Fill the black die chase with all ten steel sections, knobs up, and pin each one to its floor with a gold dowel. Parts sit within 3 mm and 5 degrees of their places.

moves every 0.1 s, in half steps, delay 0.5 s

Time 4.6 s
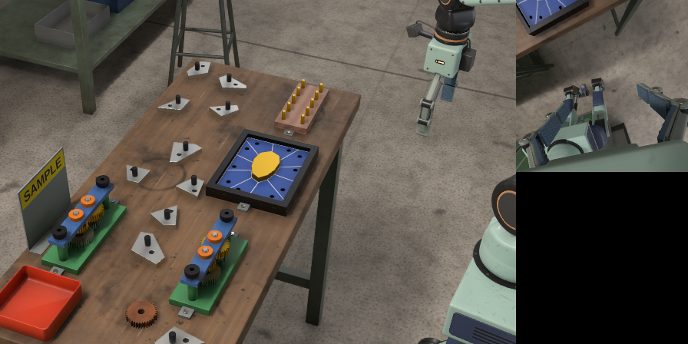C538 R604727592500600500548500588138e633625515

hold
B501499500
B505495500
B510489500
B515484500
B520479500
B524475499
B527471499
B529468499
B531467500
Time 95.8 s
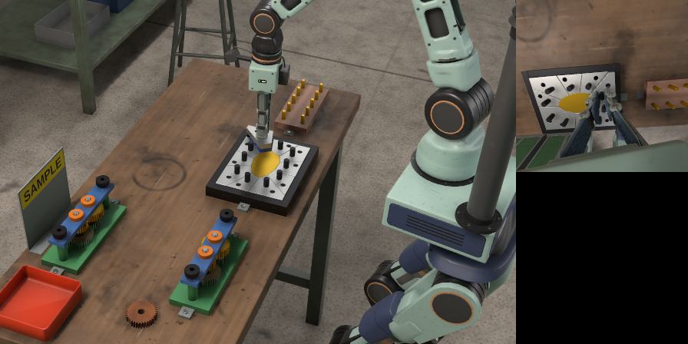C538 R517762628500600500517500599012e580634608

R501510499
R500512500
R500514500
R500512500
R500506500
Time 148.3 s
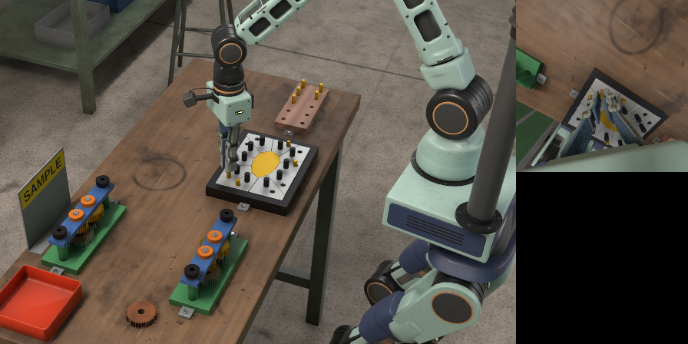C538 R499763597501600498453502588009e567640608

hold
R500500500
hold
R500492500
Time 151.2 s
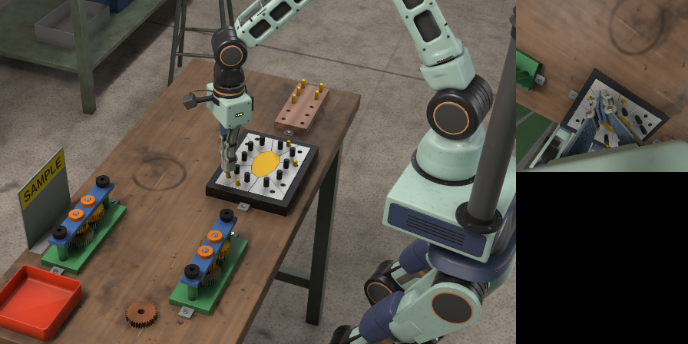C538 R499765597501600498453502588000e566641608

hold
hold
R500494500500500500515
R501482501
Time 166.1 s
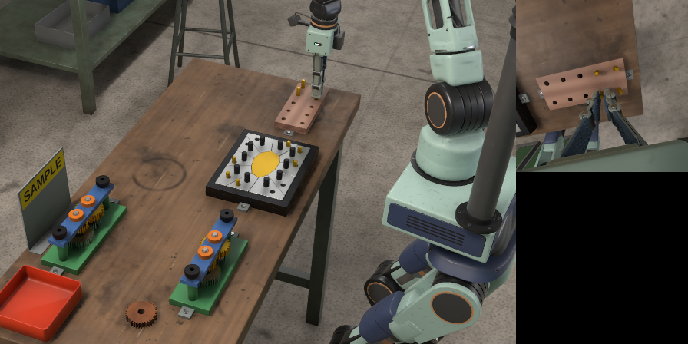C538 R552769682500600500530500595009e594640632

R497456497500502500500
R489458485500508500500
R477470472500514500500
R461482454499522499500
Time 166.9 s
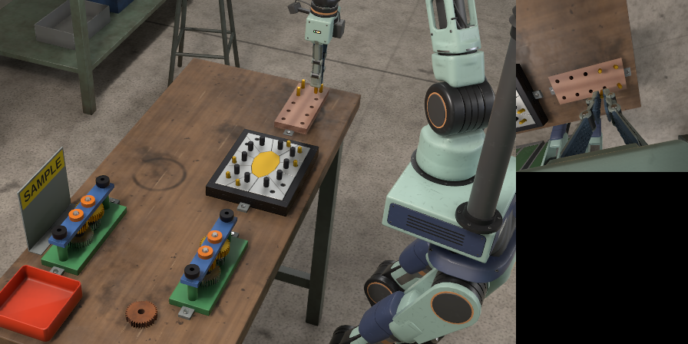C538 R550758679500600501536500593009e595636625

R428500411499544501500
R430500410499544501500
R431500411499544501500e473502479
R434500417499542501500
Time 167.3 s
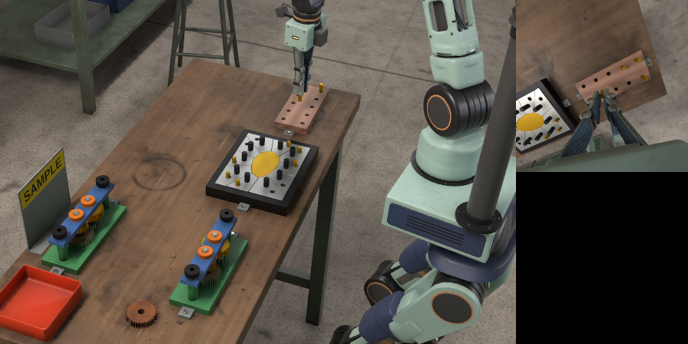C538 R537757663500600500559500580009e590634618

R437500424499540501500
R448504436499532501500
R463506453500524500500
R479510473500514500500
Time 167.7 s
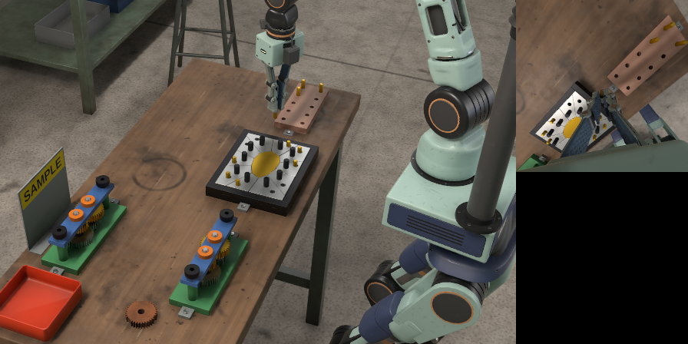C538 R521757644499600500583500556009e583634611

R491514490499506501500
hold
hold
hold
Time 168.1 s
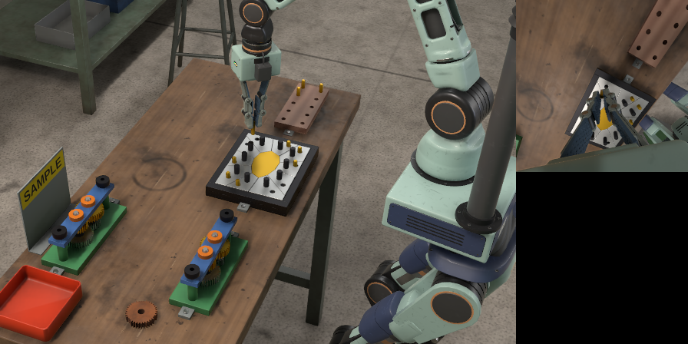C538 R510758630500600501594500535009e577635607

R500500500
hold
R500506500501500499500
R500510500501502499500
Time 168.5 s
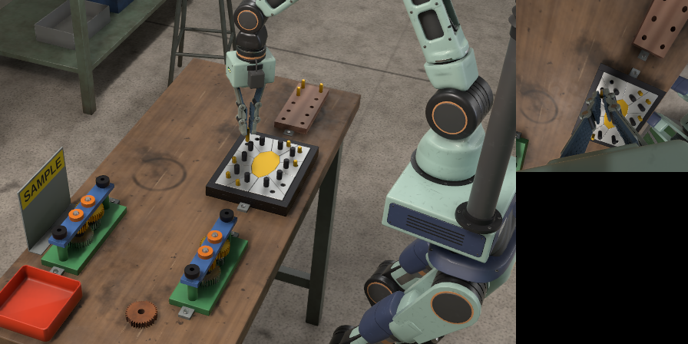C538 R509760628499600500595501532009e575636607

R499512501
R500512500
R500512500
R500512500
R500512500
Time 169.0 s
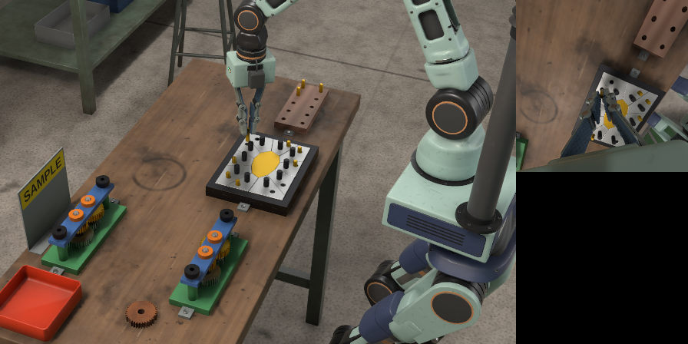C538 R509761628500600500595500532009e574637607

R500514500
R500512500
R500512500500500500510
R500510500500500500508
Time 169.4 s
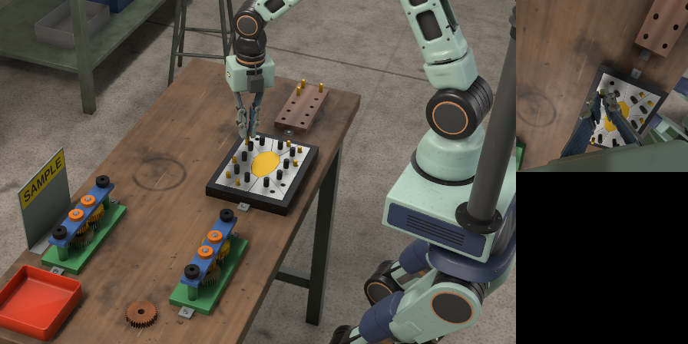C538 R509763628499600501595500531009e573637608

hold
hold
R500498500
R500492500
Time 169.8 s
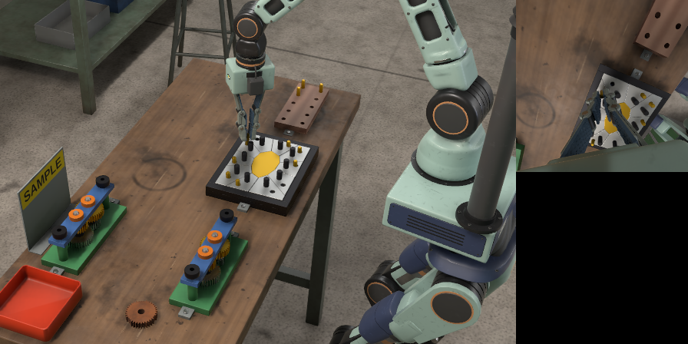C538 R509764628499600501595500531009e572638608

R500484500
R500478500
R500476500
R500480500
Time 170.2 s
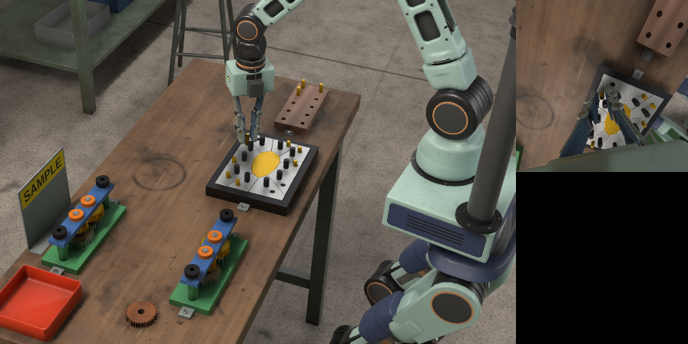C538 R509766628499600501595500531017e572638608

R500486500
hold
R500498500
R500500500500500500483
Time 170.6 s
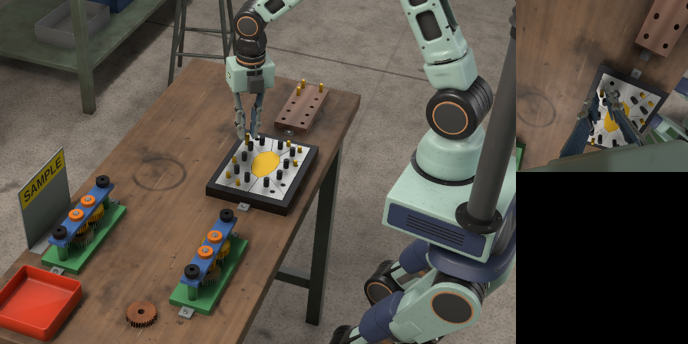C538 R509762628499600501595500531017e574636607

hold
hold
hold
R500502500
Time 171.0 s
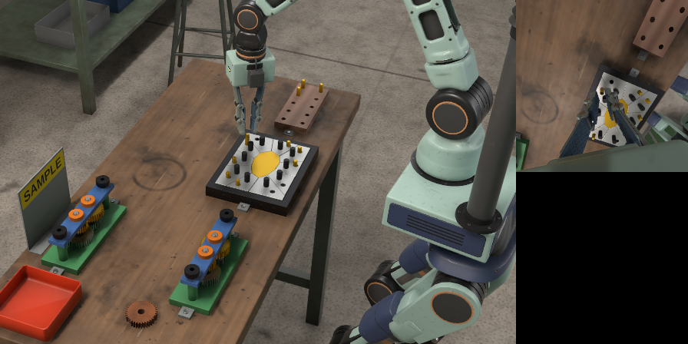C538 R509759628499600501595500531017e575636607

R500510500
R500518500
R500522500
R500522500
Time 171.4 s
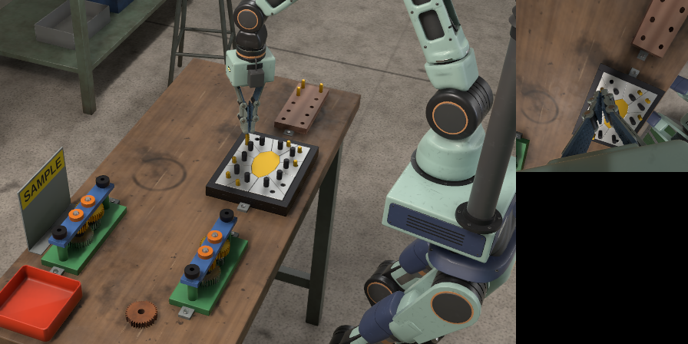C538 R509759628499600501595500531000e575636607

R501526499
R500530500
R500530500
R501528499
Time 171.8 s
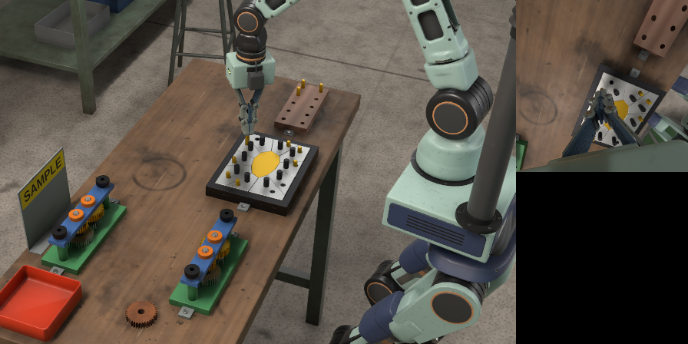C538 R509762628499600501595500531000e574637607

R501526499
R501524499
R501516499
R501508499
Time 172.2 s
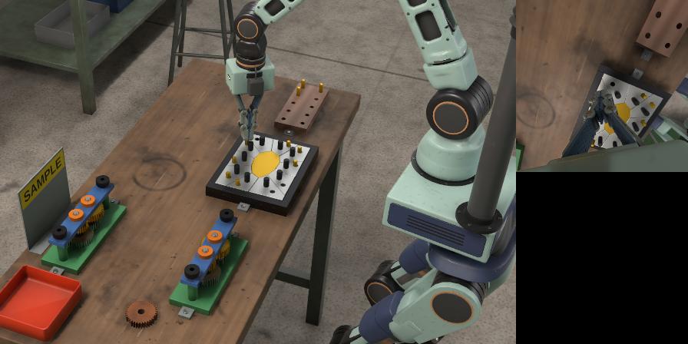C538 R509766628499600501595501531000e572638608

hold
hold
R501498499500500500515
R503486500
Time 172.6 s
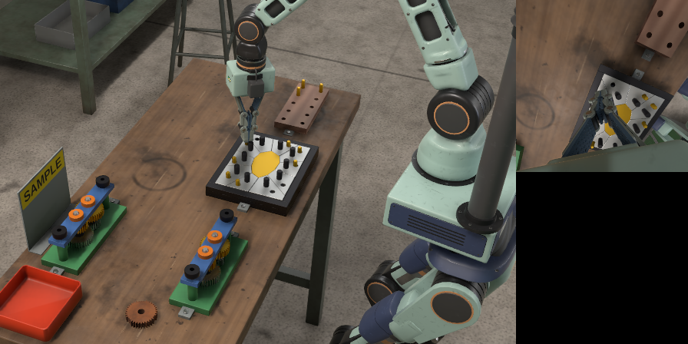C538 R509766628499600501595501531000e572638608

R501468501
R503454506
R512462522
R523476544
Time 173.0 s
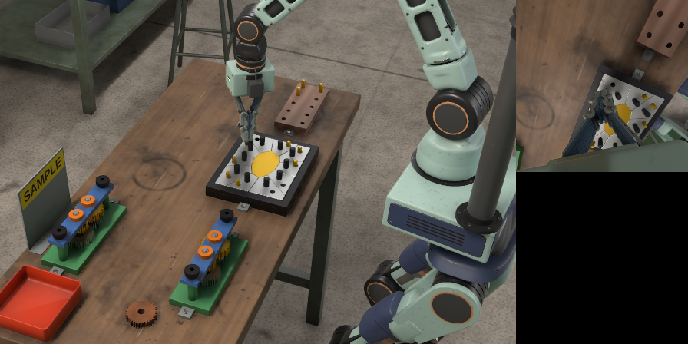C538 R509766628499600501595501531000e572638608

R537492571499498499500
R548498589
R556500601
R558500606501498499500
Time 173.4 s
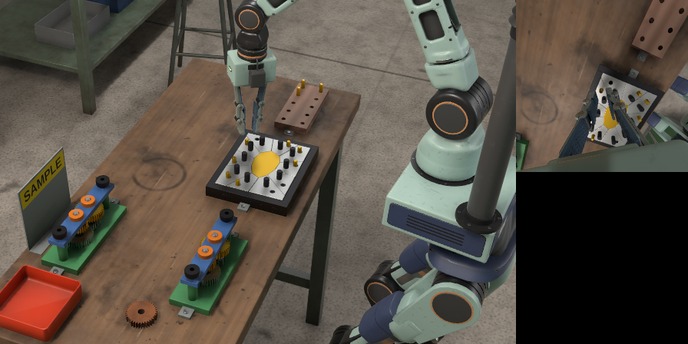C538 R510758630499600501595501531021e577635606

R559500608e520508544
R558500606500498500500
R558502606
R554502599501498499500
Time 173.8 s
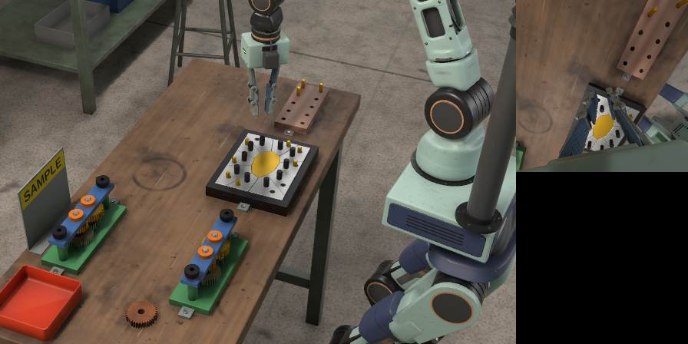C538 R520756648499600500595501532021e581635612

R545502580
R535504563
R519510536
R509514516
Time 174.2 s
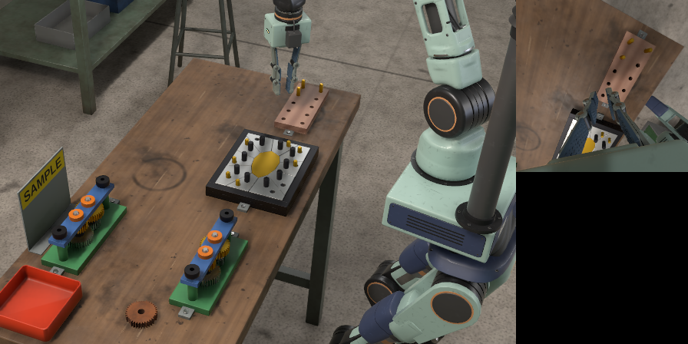C538 R533756672499600500594501534021e585637622

R503510506
R500504500
hold
hold
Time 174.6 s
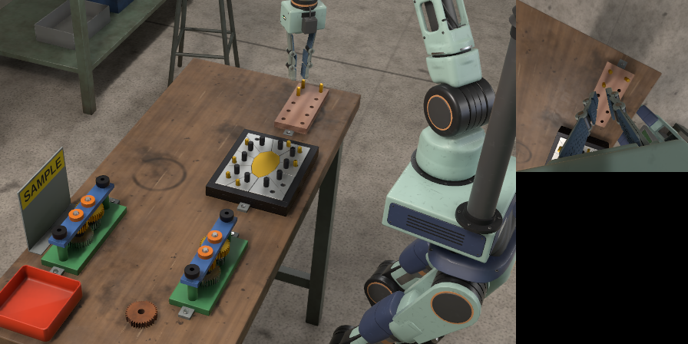C538 R541758686500600500594500534021e586640628

R500508500500498500500
R500516500
R499526501
R500532500
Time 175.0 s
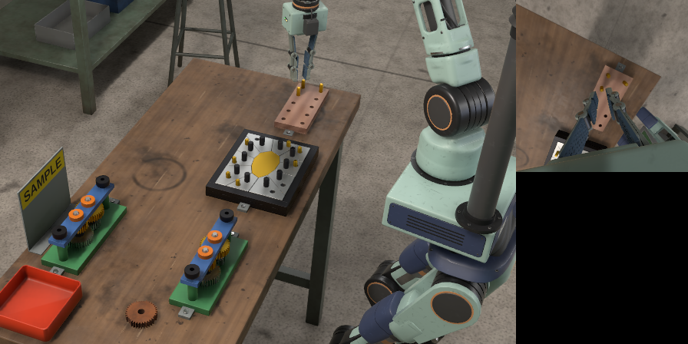C538 R541759687500600500594500534021e586641629

R500530500
R500524500
R500518500
R500512500
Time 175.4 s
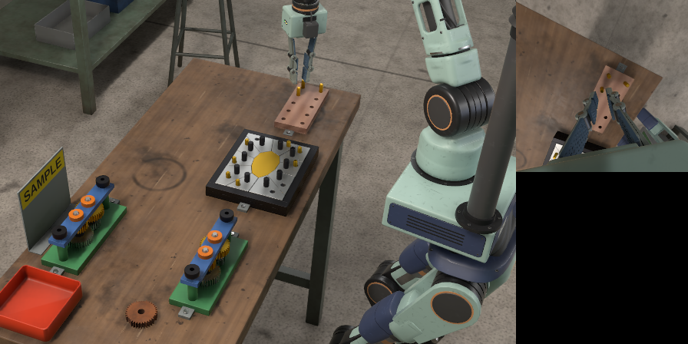C538 R541762687500600500594500535021e585642630

hold
hold
R500500500501500501479
hold
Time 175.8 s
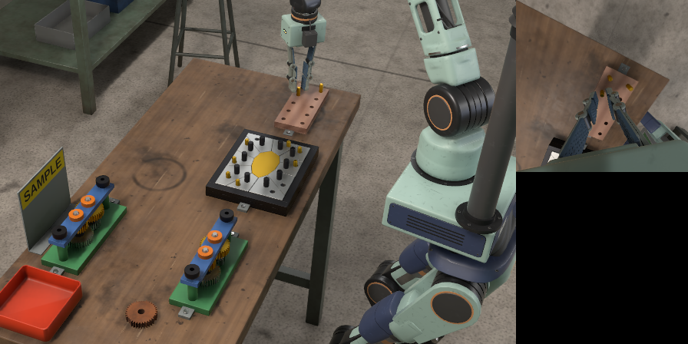C538 R541768687500600500594500535021e584644632

R500500500500500500500
hold
hold
hold
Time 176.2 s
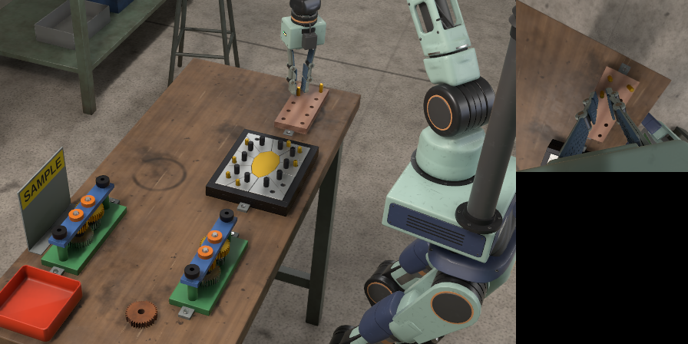C538 R541768687500600501594500535021e584644633

hold
hold
hold
hold
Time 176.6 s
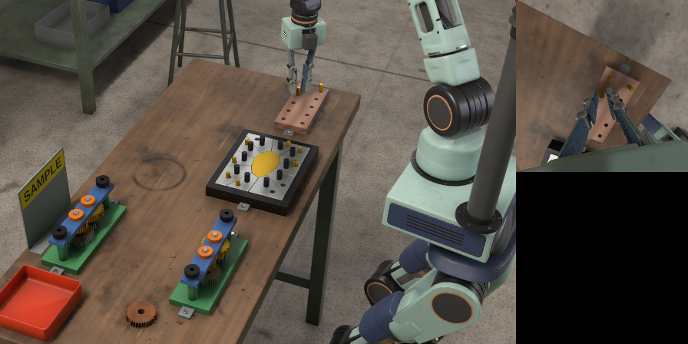C538 R541768687500600501594500535018e584644633

R500490500
R500476500
R500456497
R500442492
R497436473
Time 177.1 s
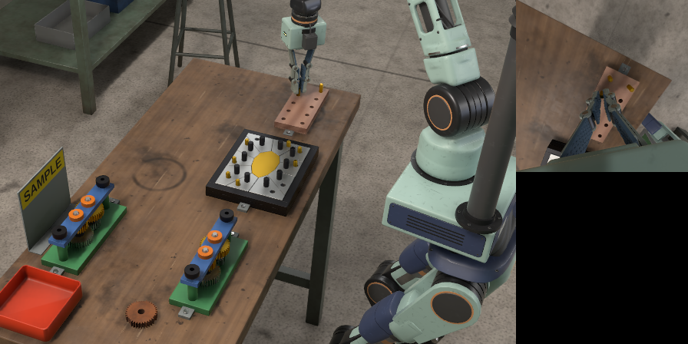C538 R541768687500600501594500535009e584644633

R491440449
R489460419
R487478396
R485490384
